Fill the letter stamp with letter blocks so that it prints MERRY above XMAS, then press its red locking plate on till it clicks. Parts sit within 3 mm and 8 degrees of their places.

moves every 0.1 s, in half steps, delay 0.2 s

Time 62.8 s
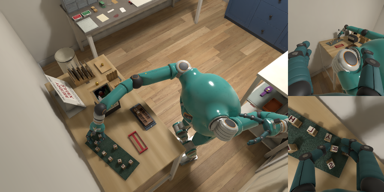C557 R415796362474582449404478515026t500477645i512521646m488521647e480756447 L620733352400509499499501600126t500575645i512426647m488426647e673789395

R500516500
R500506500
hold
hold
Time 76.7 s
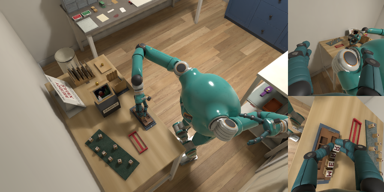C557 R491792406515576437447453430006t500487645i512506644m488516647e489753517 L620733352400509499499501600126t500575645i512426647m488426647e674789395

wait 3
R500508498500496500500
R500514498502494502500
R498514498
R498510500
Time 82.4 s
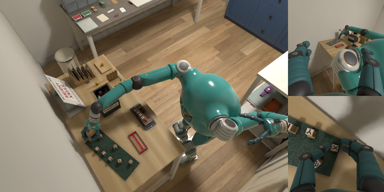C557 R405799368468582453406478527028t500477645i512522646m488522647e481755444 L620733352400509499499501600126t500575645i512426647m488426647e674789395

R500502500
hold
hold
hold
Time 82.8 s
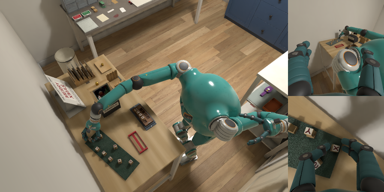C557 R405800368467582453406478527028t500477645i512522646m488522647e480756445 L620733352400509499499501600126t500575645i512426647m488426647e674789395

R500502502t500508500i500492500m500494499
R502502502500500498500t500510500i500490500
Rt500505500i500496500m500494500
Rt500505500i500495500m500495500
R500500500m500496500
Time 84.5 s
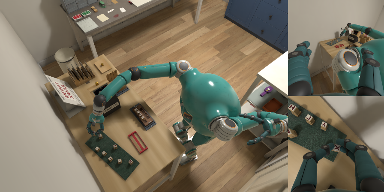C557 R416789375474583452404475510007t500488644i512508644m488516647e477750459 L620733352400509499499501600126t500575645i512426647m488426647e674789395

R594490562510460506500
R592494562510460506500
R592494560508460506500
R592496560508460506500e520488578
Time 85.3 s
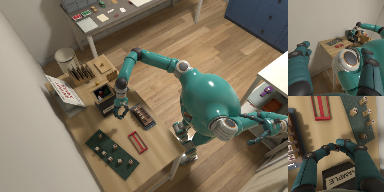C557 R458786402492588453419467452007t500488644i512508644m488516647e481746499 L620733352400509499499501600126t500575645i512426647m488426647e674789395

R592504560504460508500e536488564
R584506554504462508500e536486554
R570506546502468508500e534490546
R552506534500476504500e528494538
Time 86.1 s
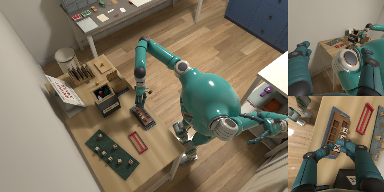C557 R489788422502589454453460421007t500488644i512508644m488516647e495742522 L620733352400509499499501600126t500575645i512426647m488426647e674789395

R500518500
R500514500
R500508500
Rt500506498i500499500m500490497
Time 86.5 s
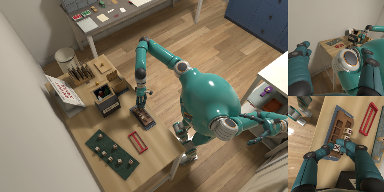C557 R490792422502589454454460421007t500487645i512508644m488516647e496744523 L620733352400509499499501600126t500575645i512426647m488426647e673789395

hold
hold
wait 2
R500508500502498500500
R498516500502494500500
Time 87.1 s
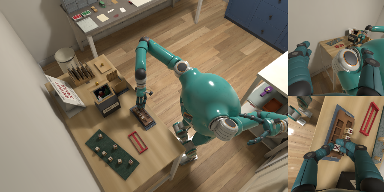C557 R490792422502589454454460421007t500488645i512507644m488516647e496744523 L620733352400509499499501600126t500575645i512426647m488426647e673789395

R498516498
R500510500
R506504500
R508502500500500498500
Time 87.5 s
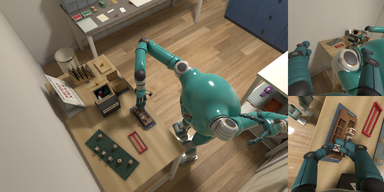C557 R489795422503589455456461419007t500488645i512507644m488516647e495745523 L620733352400509499499501600126t500575645i512426647m488426647e673789395

R502504500498500486500
R492508502494500474500
R486508502492500470500
R488504502492500472500
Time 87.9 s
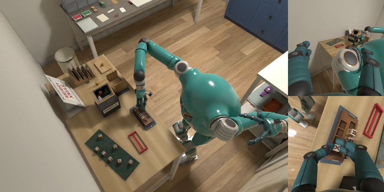C557 R490796422510588454453463420007t500488645i512507644m488516647e495746523 L620733352400509499499501600126t500575645i512426647m488426647e673789395

R494500500496500484500
R498500500
hold
Ri500499500m500489496
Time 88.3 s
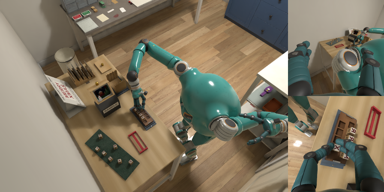C557 R489797422524584450448468421007t500488645i512507644m488516647e495749523 L620733352400509499499501600126t500575645i512426647m488426647e673789395

hold
hold
R500502500t500503499m500495498
Rt500501500i500501500m500500501
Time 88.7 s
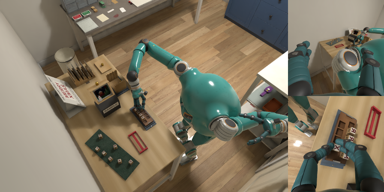C557 R489797423524584451448468421006t500487645i512507644m488516647e495749523 L620733352400509499499501600126t500575645i512426647m488426647e673789395

R500502500t500498500i500502500m500502500
R500500500t500497500i500504500m500503500
R500490500t500496500i500505500m500504499
R500478500t500496500
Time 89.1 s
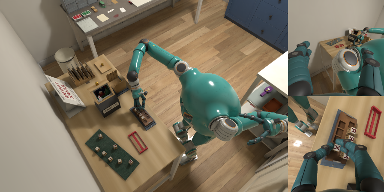C557 R489797423523584451448468421009t500486645i512507644m488518647e495749523 L620733352400509499499501600126t500575645i512426647m488426647e673789395

R500466500t500496500i500506501m500501500
R498462498i500506502m500499500
R492472490500508498500i500506502m500498500e496486494
R486488476500520498500
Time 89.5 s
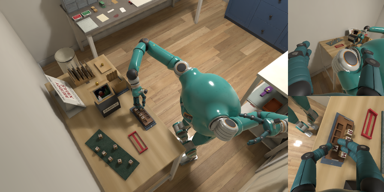C557 R488791423523584450448468421018t500482645i512513645m488520647e495748523 L620733352400509499499501600126t500575645i512426647m488426647e673789395

R474496454500540498500
R460498434502558496500
R450496418500570496500i500501500
R444498410498578496500e460488428
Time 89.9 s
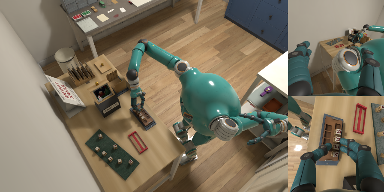C557 R484789415513584447431469435020t500481645i512517646m488519647e493746520 L620733352400509499499501600126t500575645i512426647m488426647e673789395

R442500404498582496500
R442502400498586496500
R440504398496588498500
R438510400496586500500
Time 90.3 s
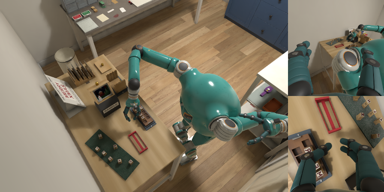C557 R470788395485584447405473485020t500481645i512518646m488519647e483744503 L620733352400509499499501600126t500575645i512426647m488426647e673789395

R438514398494586500500
R440516398494586500500
R446518408496578500500
R452518422496568502500
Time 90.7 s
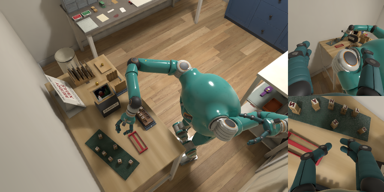C557 R456791373457583464415476546020t500481645i512518646m488519647e477744473 L620733352400509499499501600126t500575645i512426647m488426647e674789395

R464516442496550502500
R476510462498534502500
R486508480498520502500
R494504490
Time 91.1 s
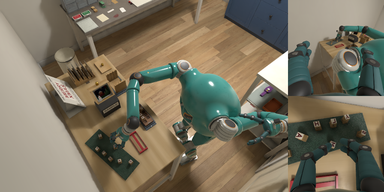C557 R446795358446582484443478580020t500481645i512518646m488519647e482746443 L620733352400509499499501600126t500575645i512426647m488426647e674789395

R498502498500502502500
hold
R500500500500500500500
hold
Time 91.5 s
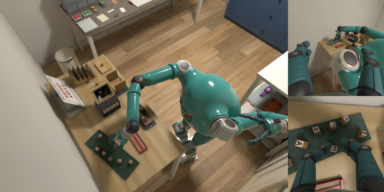C557 R445795356444582487449478583020t500481645i512518646m488519647e484747438 L620733352400509499499501600126t500575645i512426647m488426647e674789395

hold
R502508500t500496500i500504500m500503500
R504518500500498500500
R502524500t500497500
R500522500
R500514500
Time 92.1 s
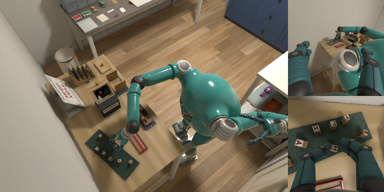C557 R445797356444582487448478583025t500478645i512520646m488520647e484748438 L620733352400509499499501600126t500575645i512426647m488426647e674789395

R500506500
hold
hold
hold
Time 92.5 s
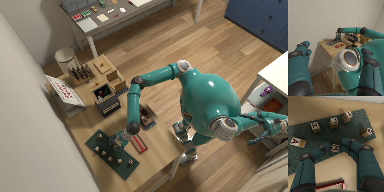C557 R445800356444582487448478583027t500477645i512522646m488521647e484750438 L620733352400509499499501600126t500575645i512426647m488426647e674789395

R502502500t500508500i500492500m500495500
R502504500t500510500i500490500
Rt500505500i500493500m500495500
Rt500505500i500495500m500495500
Ri500497500m500495500
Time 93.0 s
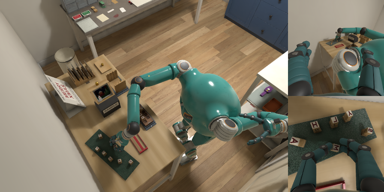C557 R446801356444582487448478583015t500484646i512516647m488518647e484750438 L620733352400509499499501600126t500575645i512426647m488426647e674789395

R500498498t500502500i500499500m500499500
R500488498t500504498i500498499m500497498
R500476500t500507496i500496498m500494497
R500460502t500508496i500495498m500493497
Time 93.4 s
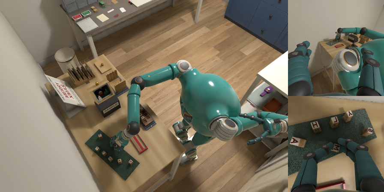C557 R446800356444582487448478583011t500485646i512512647m488516647e484750438 L620733352400509499499501600126t500575645i512426647m488426647e674789395

R502452502500498498500i500495498m500492497
R506466508502492498500t500506498
R512484520504482498500m500491497
R526490538506466498500
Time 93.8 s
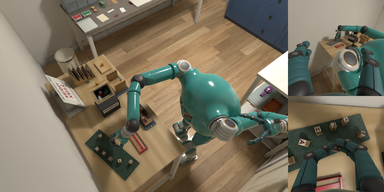C557 R446792356445582486447478582007t500488644i512508644m488516647e484746438 L620733352400509499499501600126t500575645i512426647m488426647e674789395

R540488556508452498500
R550486570510440498500
R556486576512432498500
R558488578514430498500
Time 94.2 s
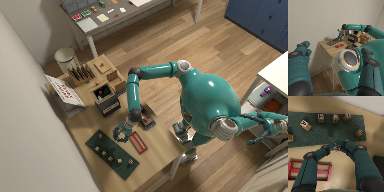C557 R453789365451584475425475562006t500488644i512507644m488516647e480743452 L620733352400509499499501600126t500575645i512426647m488426647e674789395

R558490578514428500500e500490608
R560494580514428504500e508488604
R560496582514428504500
R558496580512428506500
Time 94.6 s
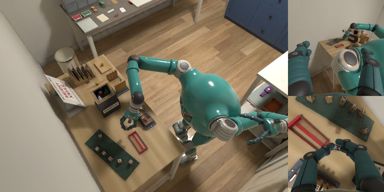C557 R466787382468586461405470512006t500488644i512507644m488516647e478741476 L620733352400509499499501600126t500575645i512426647m488426647e674789395

R558500578510426508500
R560504578508426508500
R558506576508428510500
R552506568504436510500
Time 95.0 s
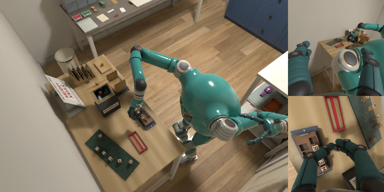C557 R480786400485588455416465459006t500488644i512507644m488516647e482741498 L620733352400509499499501600126t500575645i512426647m488426647e674789395

R544506558502446508500
R532506544502458506500e528496544
R522508528502472502500
R512510514502486500500
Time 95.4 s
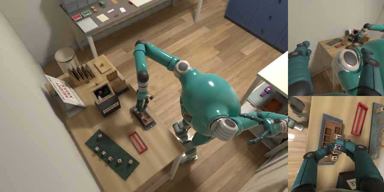C557 R491787414498589454445461426006t500488644i512507644m488516647e489742514 L620733352400509499499501600126t500575645i512426647m488426647e674789395

R504514506502494500500
R502518502
R500520500
R500514500500500500500
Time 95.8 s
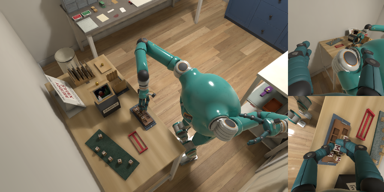C557 R494790417502589455453461421006t500488644i512507644m488516647e492742518 L620733352400509499499501600126t500575645i512426647m488426647e674789395

hold
hold
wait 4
R498510502498498500500
R496518502496498498500
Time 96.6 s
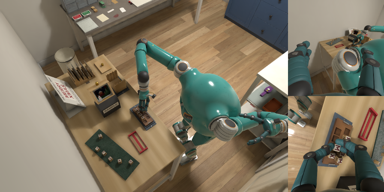C557 R494792417502589455453461420006t500488644i512507644m488516647e492743518 L620733352400509499499501600126t500575645i512426647m488426647e674789395

R498516502496498498500
R500510500
R504506498
R508502498500500498500
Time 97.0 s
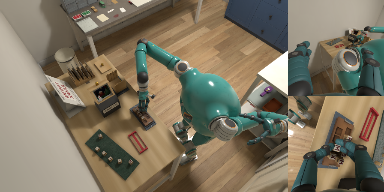C557 R494795417504588453454460421006t500488644i512507644m488516647e492745519 L620733352400509499499501600126t500575645i512426647m488426647e674789395

R502504500498500486500t500505498m500490496
R494506502494500474500
R488506502492500470500
R488506502494500472500
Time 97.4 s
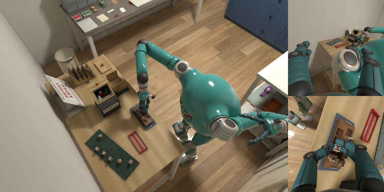C557 R494796417508588452453461421006t500488644i512507644m488516646e492746520 L620733352400509499499501600126t500575645i512426647m488426647e674789395

R492504502496500482500
hold
hold
hold
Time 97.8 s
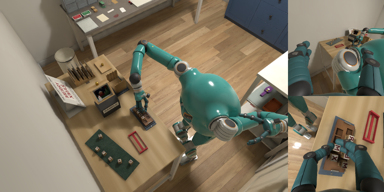C557 R493797417524582448446467423006t500488645i512507644m488516646e493749521 L620733352400509499499501600126t500575645i512426647m488426647e674789395

Rt500502499m500495498
R500502500t500500499m500499500
Rt500499500i500502500m500502500
R500500500t500498500i500503500m500503500
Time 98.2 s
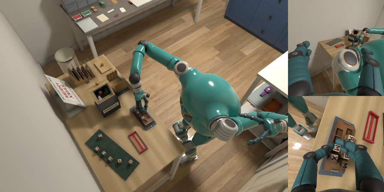C557 R493797417524582448446467423006t500488645i512507644m488516646e493749521 L620733352400509499499501600126t500575645i512426647m488426647e674789395

R500490500t500497500i500504500m500504500
R500478500
R500466500t500497500i500505501m500501500
R500460498t500497501i500506502m500498500e500480496
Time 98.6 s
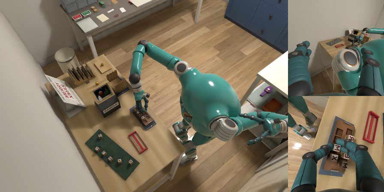C557 R493796417524582448446467423011t500485645i512509644m488519646e493749521 L620733352400509499499501600126t500575645i512426647m488426647e674789395

R496472488500508500500i500507502m500498500
R488488474502518500500t500498501
R478496450502532498500
R470496428500548498500i500502501
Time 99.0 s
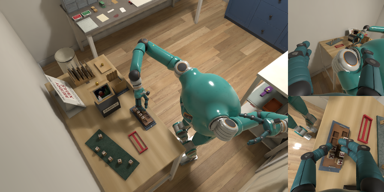C557 R492789416523582448444467424018t500482645i512515645m488519646e493746520 L620733352400509499499501600126t500575645i512426647m488426647e674789395

R462496410500560496500
R458496398500568496500
R456498392500572498500e460480392
R456500392498574498500e469478382
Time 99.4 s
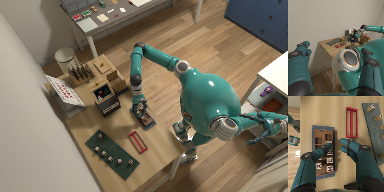C557 R485788402506583444421470447020t500481646i512518646m488519646e486745509 L620733352400509499499501600126t500575645i512426647m488426647e673789395

R456502392498574498500
R454502390496574498500
R454512392496574498500
R454512392496572500500
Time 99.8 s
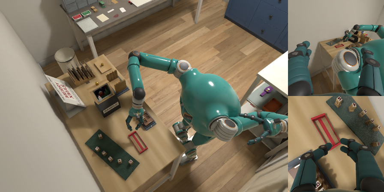C557 R475788378479583448404473496020t500481646i512518647m488518646e478741482 L620733352400509499499501600126t500575645i512426647m488426647e674789395

R456514394496570500500
R458514398496566500500
R464514412496558500500
R468514424496550502500
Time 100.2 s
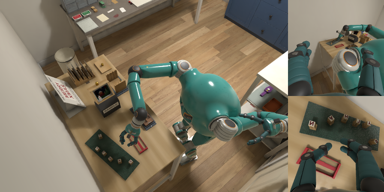C557 R464791354456582464415476547020t500481646i512518647m488518646e481742450 L620733352400509499499501600126t500575645i512426647m488426647e674789395

R474514440498542502500
R482510454498532502500
R488508470498520502500
R492506486498510500500
